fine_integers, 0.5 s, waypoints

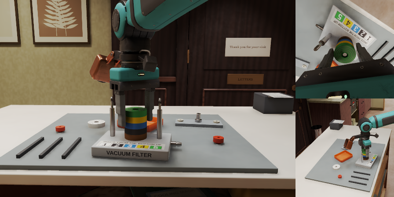R 729 -30 86, 0 -1 -100, -16 99 -1, 68. Base. Camera 219 211 231, 87 -47 -17, -47 -88 0
72862,-2959,8561,2544,-31308,111,6773,0,0,0

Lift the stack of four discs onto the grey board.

72756,-2937,6709,2546,-31319,115,6773,9,3,0
